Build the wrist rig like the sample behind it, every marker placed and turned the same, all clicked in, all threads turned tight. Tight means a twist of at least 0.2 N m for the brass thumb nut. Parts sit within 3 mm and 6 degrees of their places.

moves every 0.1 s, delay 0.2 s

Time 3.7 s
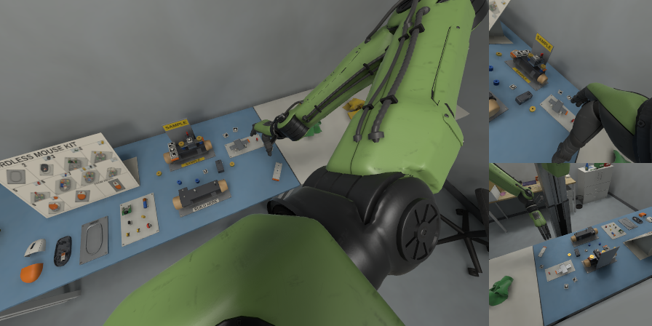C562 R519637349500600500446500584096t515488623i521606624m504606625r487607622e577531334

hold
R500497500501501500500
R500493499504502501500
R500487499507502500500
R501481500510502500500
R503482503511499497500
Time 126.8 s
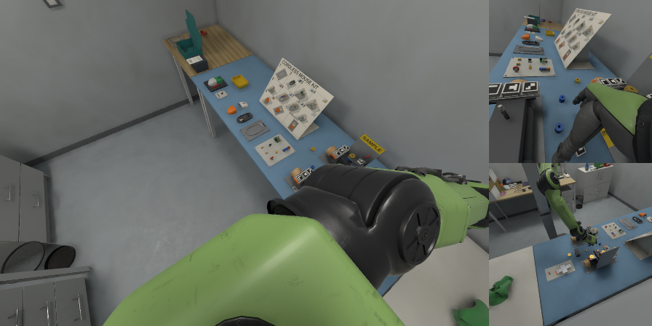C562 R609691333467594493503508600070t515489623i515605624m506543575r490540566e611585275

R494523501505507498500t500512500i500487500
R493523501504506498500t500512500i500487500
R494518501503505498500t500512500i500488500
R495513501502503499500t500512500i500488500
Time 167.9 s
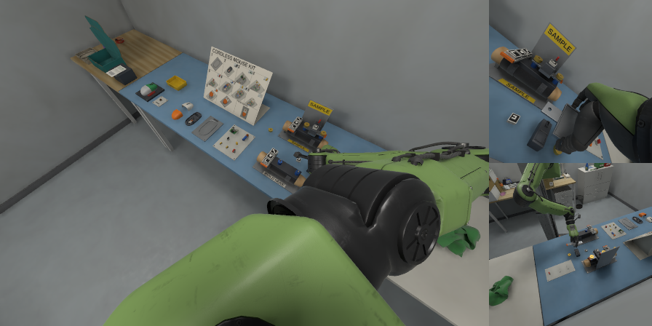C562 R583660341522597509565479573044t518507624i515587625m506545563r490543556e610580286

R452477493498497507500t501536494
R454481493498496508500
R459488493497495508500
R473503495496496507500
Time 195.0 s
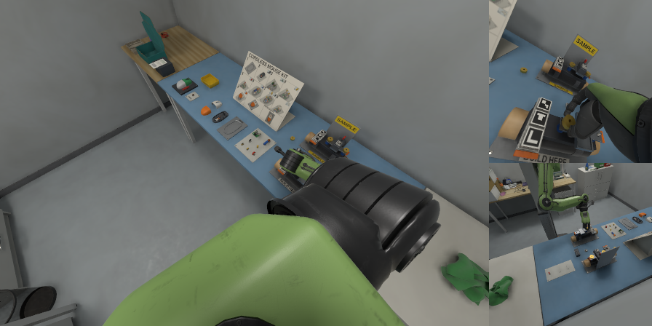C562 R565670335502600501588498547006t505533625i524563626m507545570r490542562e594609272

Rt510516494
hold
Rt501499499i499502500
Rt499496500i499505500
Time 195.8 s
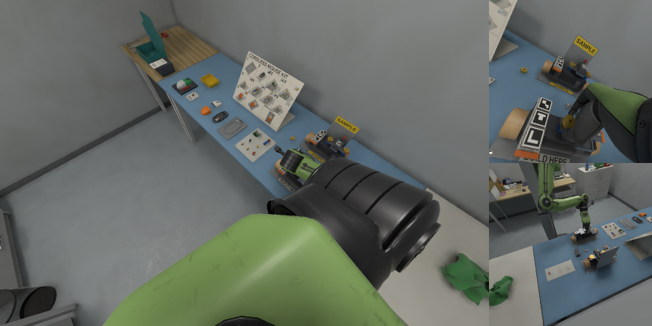C562 R564670335502600501588498547015t513527624i516569626m507545570r490542562e594609272

Rt490508500i510492500
Rt498510499i503491499
Rt507513498i496488497
Rt512514498i493486496
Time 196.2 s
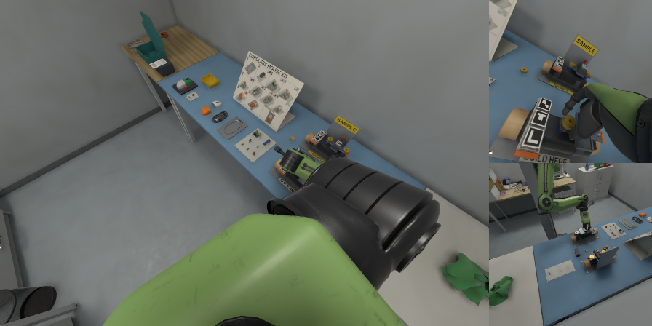C562 R564670335502600501588498547003t499535624i530561626m507545570r490542562e594609272

Rt513509499i494490497
hold
Rt513509498i494490496
Ri494489495
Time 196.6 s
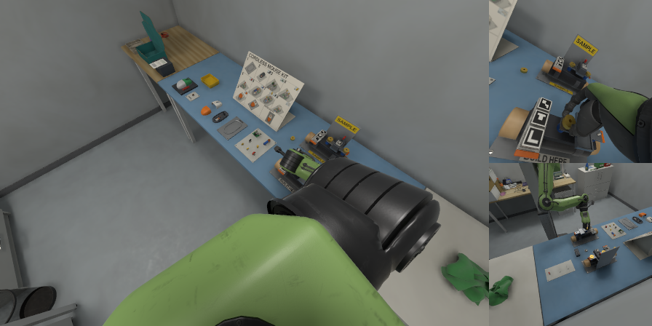C562 R565670335502600501588498547001t502536624i528560626m507545570r490542562e595609272

Rt513511496i494489495
Rt513513495i494488495
Ri495487495
Rt511515495i496486495
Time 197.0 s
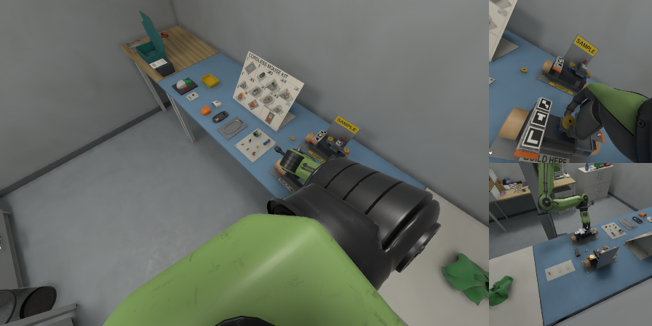C562 R565670335502600501588498548007t507532624i522563626m507545570r490542562e594609272

hold
Rt503500500i497501500
Rt501497499i498504500
Rt501496499i500505500
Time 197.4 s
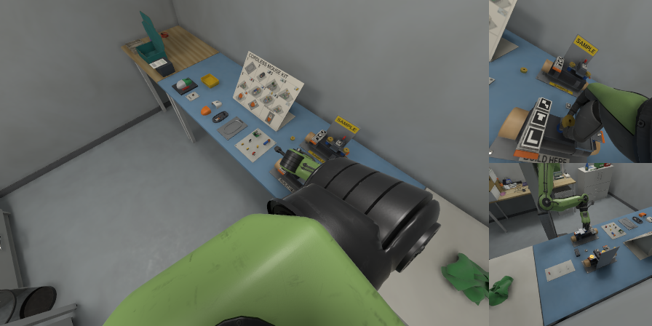C562 R565670335502600501588498548009t513530625i516565626m507545570r490542562e594609272

Rt497498500i503503500
Rt491501500i509500500
Rt487505500i513495500
Rt487508500i512493500
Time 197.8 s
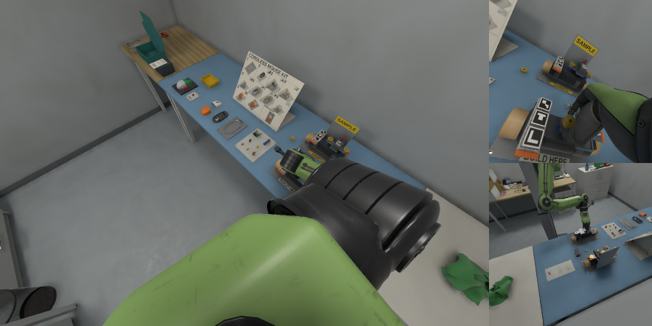C562 R564670335502600501588498547015t509527624i519569626m507545570r490542562e594609272

Rt494508500i505492499
Rt504511499i498490498
Rt511514498i493486496
Rt511513498i493486496
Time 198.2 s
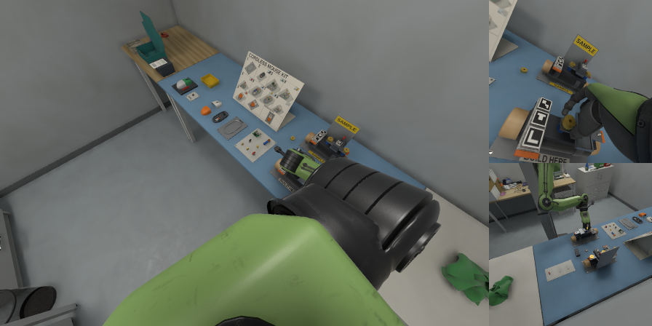C562 R564670335502600501588498547003t498535624i530561625m507545570r490542562e594609272

Rt513509499i495490497
Ri495490496
Rt514509498i495490496
Rt513510496i494489495
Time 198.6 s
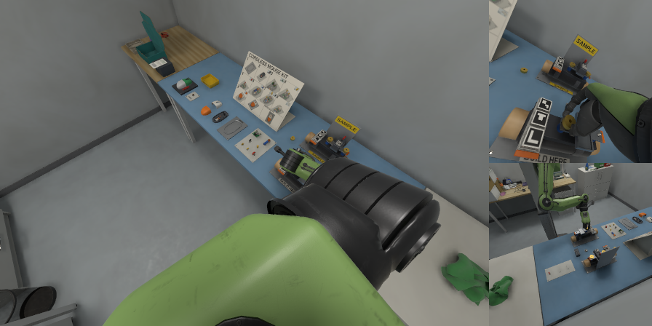C562 R565670335502600501588497547002t502536624i527560626m507545570r490542562e595609272

Rt514512496i494488495
Rt513513495i494487495
Rt512515495i495487495
Rt511516494
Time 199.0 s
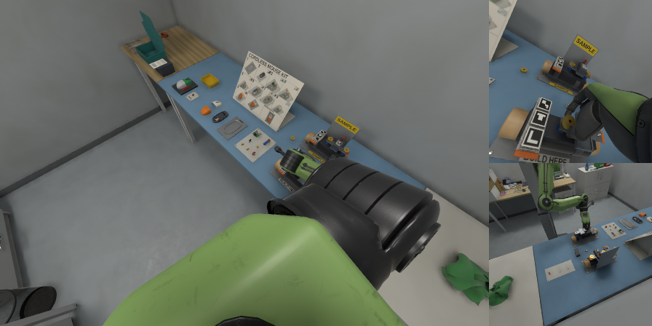C562 R565670335502600501588498548008t508531624i520564626m507545570r490542562e594609272

hold
Rt502499499i499503500
Rt501496500i500505500
Rt499497500i501505500
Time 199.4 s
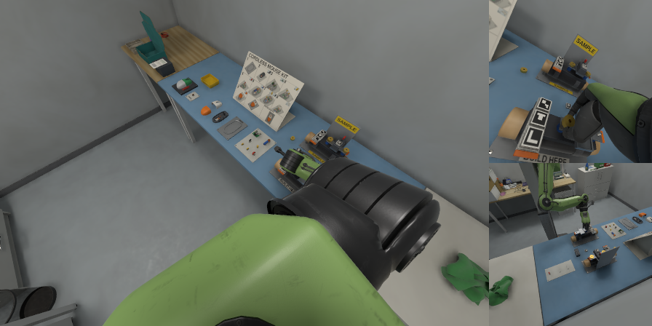C562 R565670335502600501588498548010t513530624i516565625m507545570r490542562e594609272

Rt493499500i506502500
Rt488503500i511497500
Rt486507500i513493500
Rt491509500i509492500
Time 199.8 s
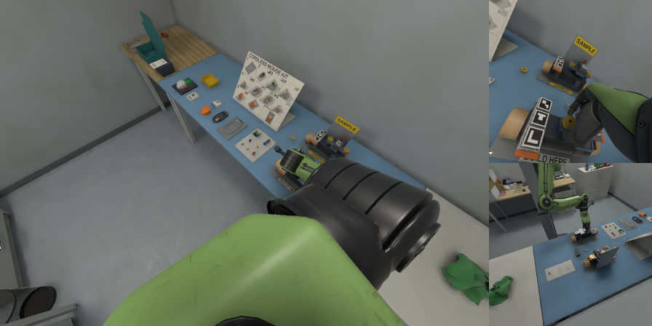C562 R564670335502600501588498547015t507527624i522569626m507545570r490542562e594609272

R500500500t500510499i501491499
Rt509513499i495487497
Rt512514498i493486496
Rt513509499i494489497
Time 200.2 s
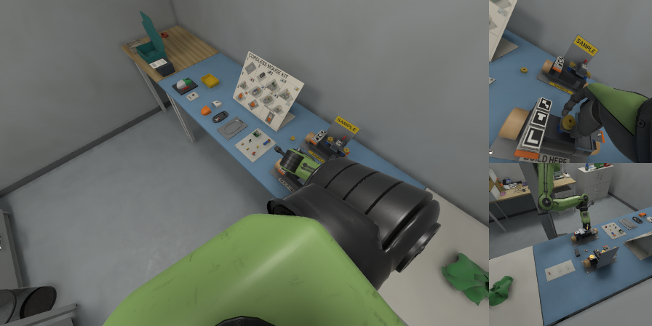C562 R565670335502600501588498547001t500536624i529559625m507545570r490542562e594609272

Ri494490496
Rt513509498
Rt513511497i494489495
Rt514512496i494489495
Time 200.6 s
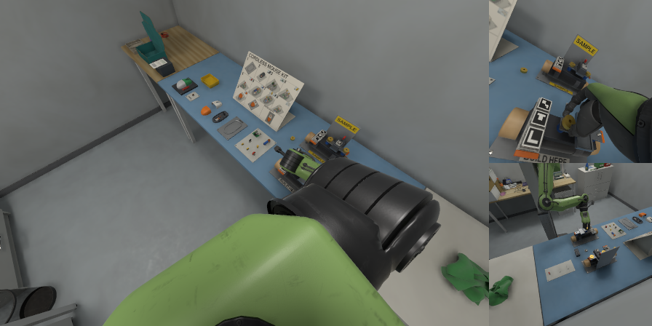C562 R565670335502600501588497547002t502535624i526561626m507545570r490542562e594609272

Rt514513495i494488495
Rt513514495i495487495
Rt512516495i496486495
hold
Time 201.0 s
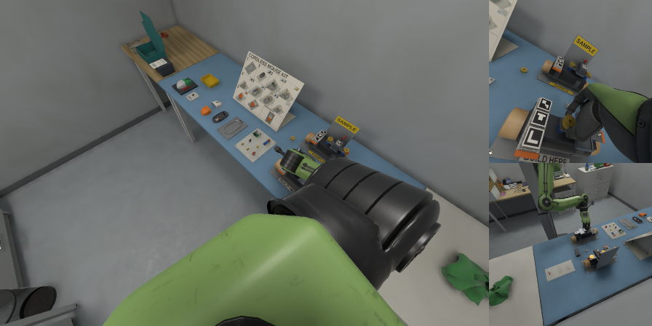C562 R565670335502600501588498548008t508531624i520564626m507545570r490542562e594609272

Rt504500499i498501500
Rt502497499i500504500
Rt500497499i500504500
Rt496499500i504502500
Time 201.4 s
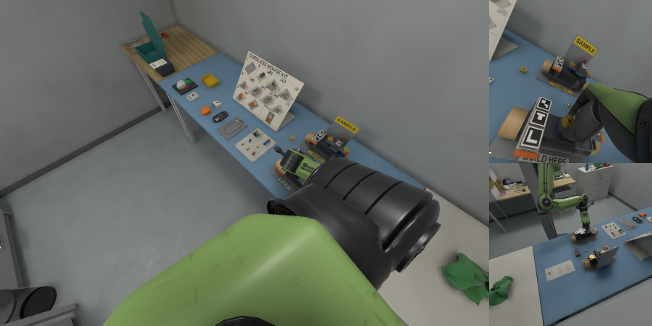C562 R565670335502600501588498548013t513528624i515567626m507545570r490542562e594609272

Rt490502500i510499500
Rt486506500i513495500
Rt488508500i511493500
Rt496509500i504492499
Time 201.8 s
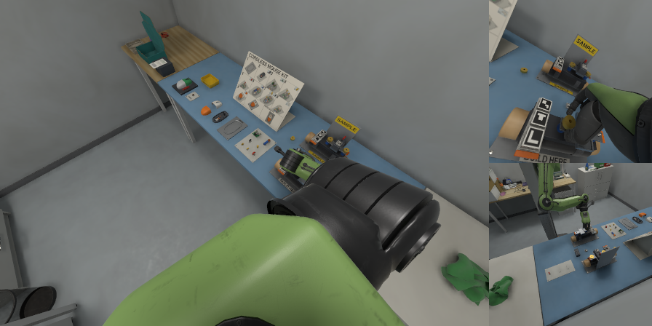C562 R564670335502600501588498547012t504529624i525567626m507545570r490542562e594609272

Rt506512499i497489498
Rt512514498i493486496
Rt514509499i494489497
hold
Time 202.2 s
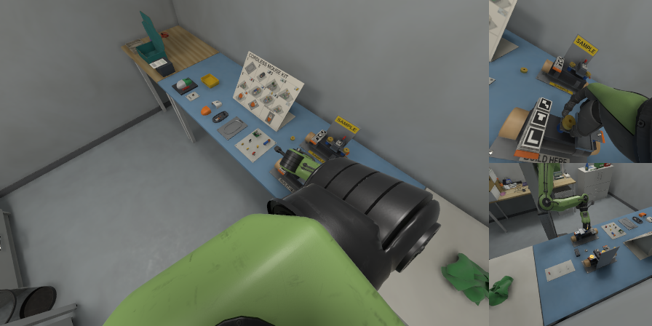C562 R565670335502600501588498547000t500537624i528560625m507545570r490542562e594609272

Rt513509498i494489496
Rt512511497
Rt512512496i494488495
Rt512513496i494487495
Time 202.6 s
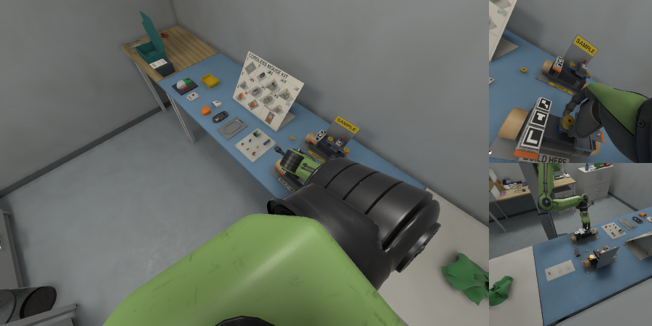C562 R565670335502600501588497547005t505533625i525562626m507545570r490542562e594609272

Rt512514495i494487495
Rt511515495
Ri498485495
Rt502500499i497501499
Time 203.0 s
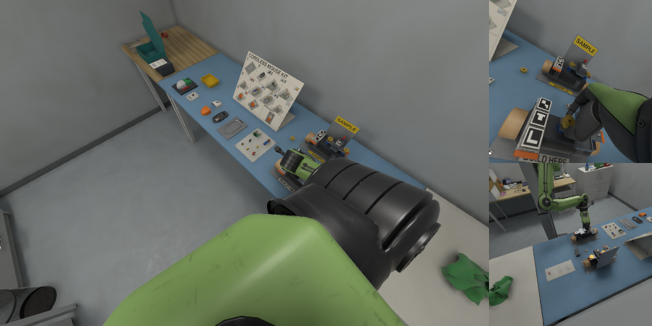C562 R565670335502600501588497548009t511531625i518564626m507545570r490542562e594609272

Rt501498499i499503499
Rt501496499i500505500
Rt498498500i502503500
Rt492500500i507501500
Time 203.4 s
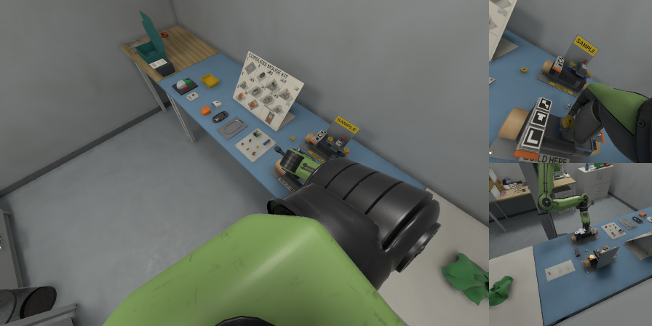C562 R565670335502600501588498548014t514528624i515568625m507545570r490542562e594609272

Rt487504500i512496500
Rt487508500i513493500
Rt493508500i508492500
Rt502511500i500490499
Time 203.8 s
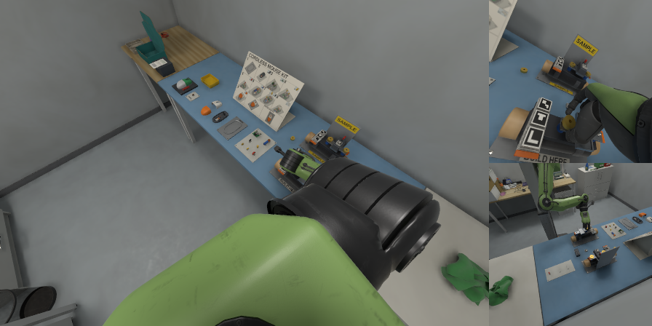C562 R564670335502600501588498547012t503529624i525567625m507545570r490542562e594609272

Rt509513499i494487497
Rt512514498i493486496
Rt513509499i494490497
Rt513508498i494490496
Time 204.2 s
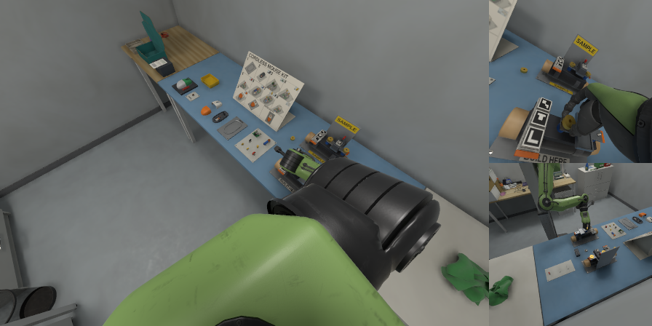C562 R565670335502600501588498547000t501537624i528559625m507545570r490542562e594609272

Rt513509498
Rt512511496i494489495
Rt512512496i494489495
Rt512514495i494488495
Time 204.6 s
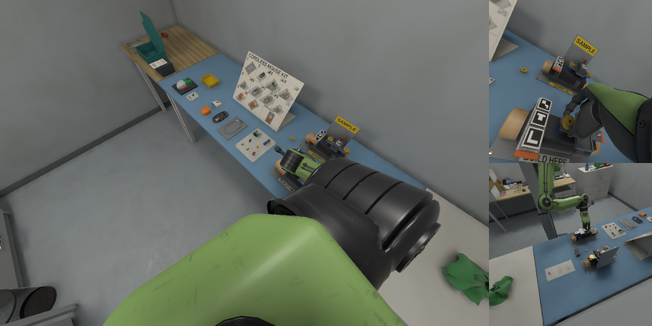C562 R565670335502600501588497547004t504534625i525561626m507545570r490542562e594609272

Rt512515495i496487495
Ri497486495
Rt509517494
Rt502499499i498502500
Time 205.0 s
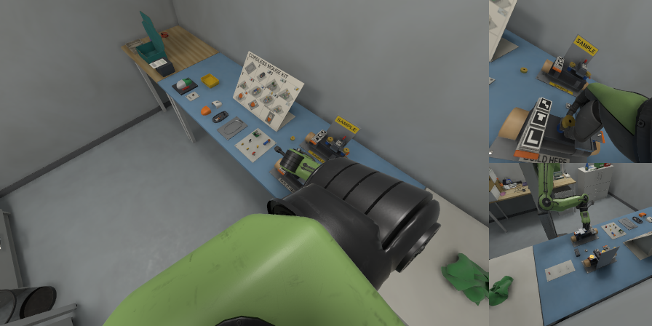C562 R565670335502600501588498548009t512530625i517564626m507545570r490542562e594609272

Rt500496499i500505500
Rt499497499i501505500
Rt494499500i505502500
Rt489503500i511498500
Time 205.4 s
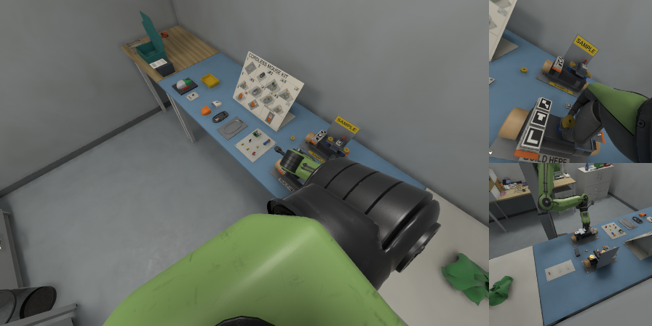C562 R565670335502600501588498547014t514527624i515568625m507545570r490542562e595609272

Rt486506500i513494500
Rt490508500i510492500
Rt498509500i503492499
Rt507512499i496488497
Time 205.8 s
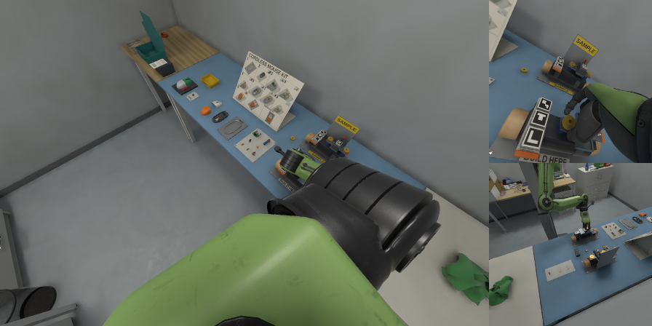C562 R565670335502600501588498547009t501530624i528565626m507545570r490542562e594609272

Rt511514498i492486496
Rt513509499i494489497
Ri495490497
Rt513509498i495490496
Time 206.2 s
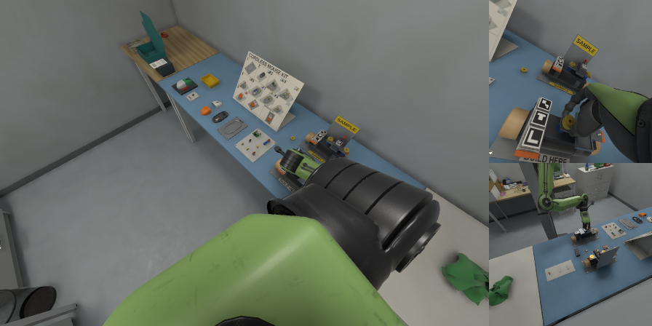C562 R564670335502600501588498547001t501536624i527560626m507545570r490542562e594609272

Rt513510497i494489495
Rt513512496i494489495
Rt513513496i494488495
Rt513514495i495487495
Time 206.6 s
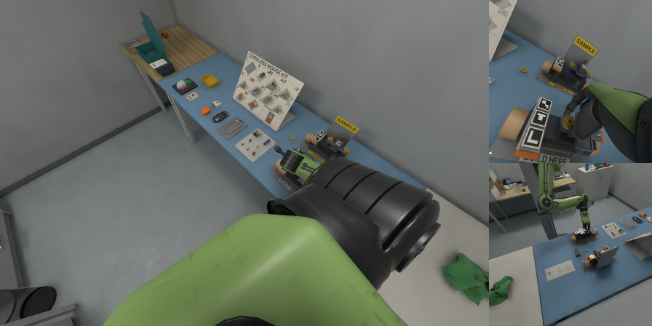C562 R565670335502600501588498548006t505533624i523562626m507545570r490542562e594609272

Ri496486495
Rt510517494
Rt503501500i497501500
Rt502498499i499504500
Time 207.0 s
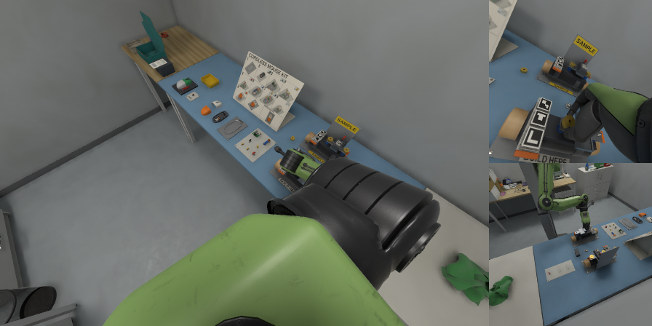C562 R565670335502600501588497548010t511530624i517565626m507545570r490542562e594609272

Rt501497499i500505500
Rt498498500i504503500
Rt491501500i509500500
Rt487505500i513495500
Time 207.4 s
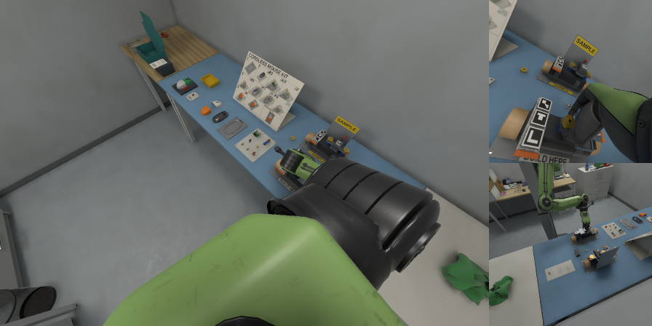C562 R565670335502600501588498547016t513526624i516570626m507545570r490542562e595609272

Rt487508500i512493500
Rt494509500i505492500
Rt504511499i498489498
Rt511514498i493486496
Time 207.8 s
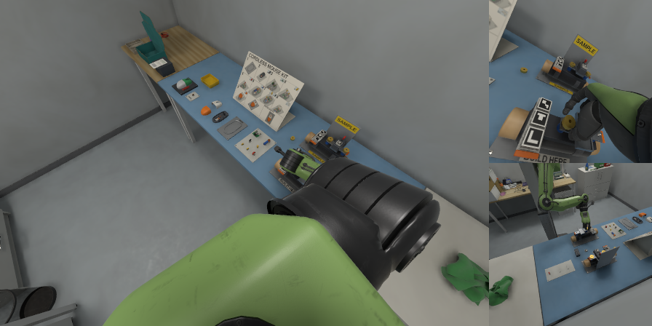C562 R565670335502600501588498547008t498532624i530564626m507545570r490542562e594609272

Rt512514497i493486495
Rt513509499i494489496
Ri494490496
Rt513510498
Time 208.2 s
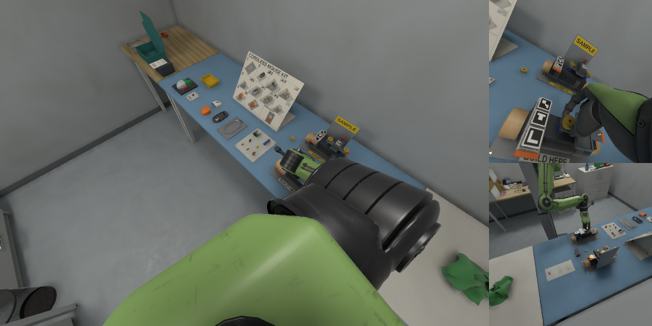C562 R565670335502600501588498547001t501536624i527560626m507545570r490542562e594609272

Rt514511496i494489495
Rt514512496i494488495
Rt514513495
Rt513515495i496486495
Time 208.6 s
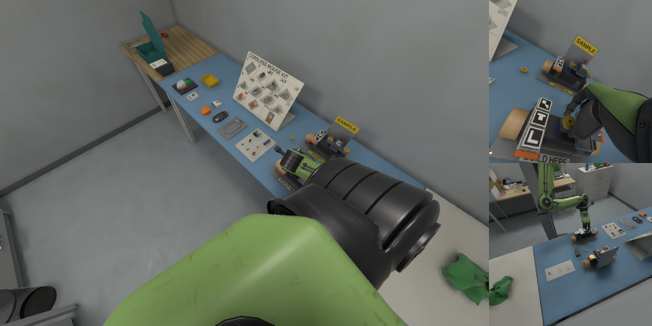C562 R565670335502600501588498547006t504533624i523563626m507545570r490542562e594609272

Ri497485495
Rt510517495
Rt503499500i499503500
Rt501496499i500505500
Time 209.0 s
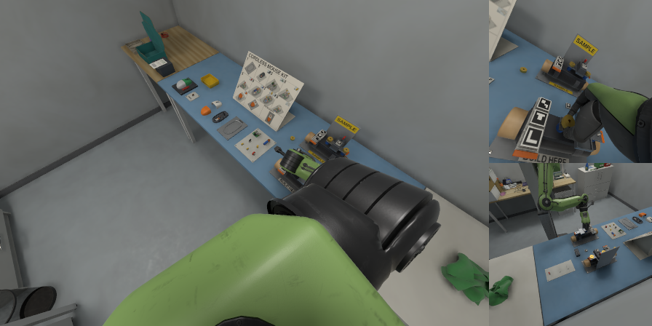C562 R565670335502600501588498547010t512530624i515565625m507545570r490542562e594609272

Rt499497499i502504500
Rt494499500i507501500
Rt488503500i512497500
Rt486507500i513493500
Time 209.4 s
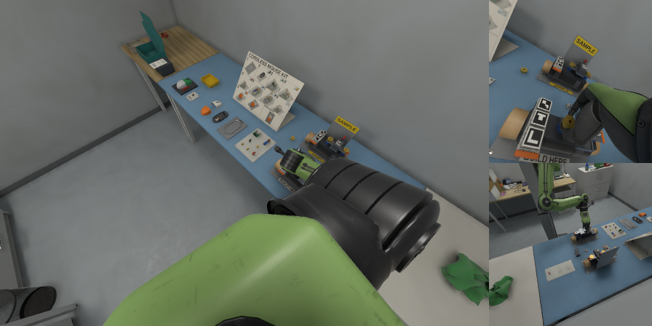C562 R565670335502600501588498548015t512527624i518569626m507545570r490542562e594609272

Rt490509500i508492500
Rt500510500i501491499
Rt509513499i495488497
Rt512514497i493486495
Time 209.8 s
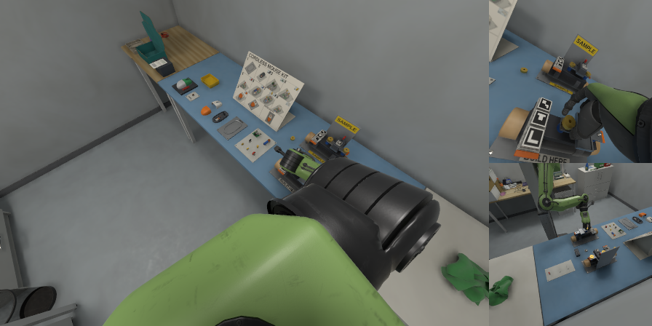C562 R564670335502600501588498547002t498535624i530561626m507545570r490542562e594609272

Rt513509499i494490497
hold
Rt513509498i494490496
Rt513511497i494489495
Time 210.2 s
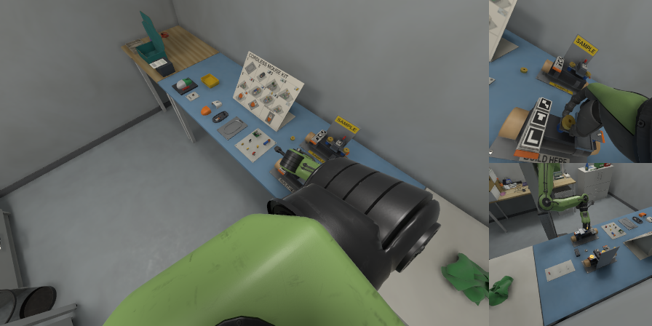C562 R565670335502600501588497547002t502536624i527560626m507545570r490542562e595609272

Rt513512496i494488495
Rt512513495i494488495
Rt512515494i495487495
Ri496486495
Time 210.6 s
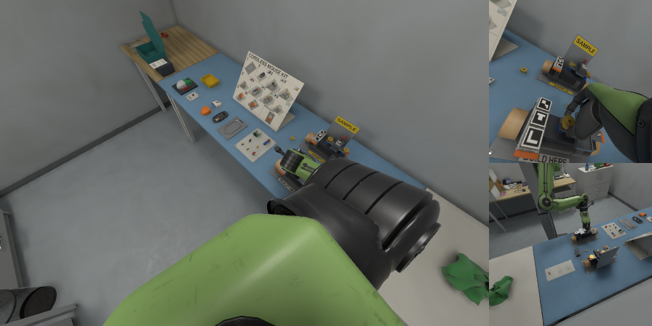C562 R565670335502600501588497548007t508532625i521564626m507545570r490542562e594609272

hold
Rt501500500i498502500
Rt500497499i500505500
Rt500496499i501505500
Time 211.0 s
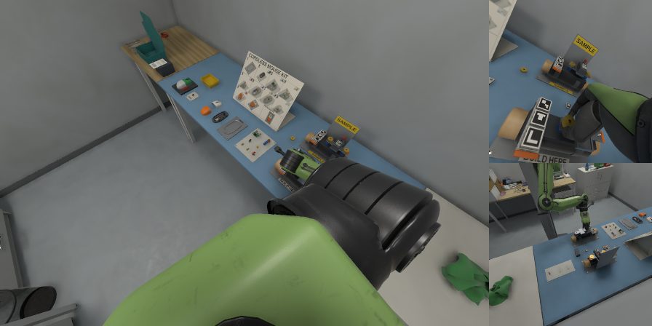C562 R565670335502600501588498548010t514530624i515565625m507545570r490542562e594609272

Rt496498500i505503500
Rt490501500i510499500
Rt486506500i513495500
Rt488508500i511493500
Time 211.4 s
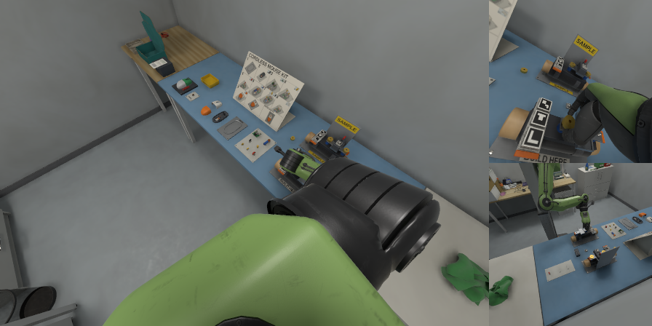C562 R565670335502600501588498547016t511526624i518570626m507545570r490542562e594609272

Rt496509500i504492500
Rt505512499i496488498
Rt511514498i492485496
Rt513509499i494489496
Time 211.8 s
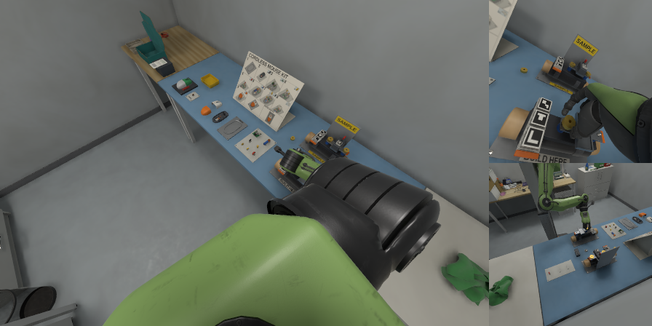C562 R565670335502600501588498547001t500536624i529559625m507545570r490542562e594609272

Ri495490496
Rt513509498i495490496
Rt513510497
Rt513511496i494489495
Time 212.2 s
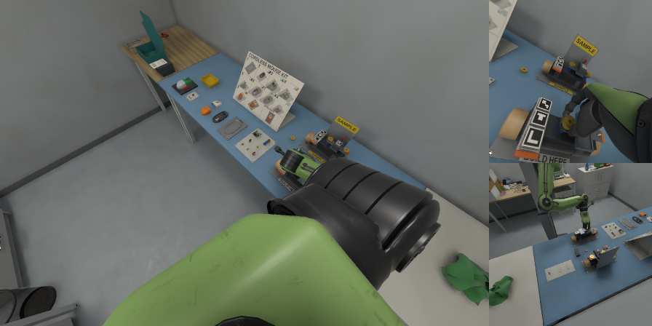C562 R565670335502600501588498547002t502535624i526560626m507545570r490542562e594609272

Rt513512496i494488495
Rt513514495i495487495
Ri496486495
hold
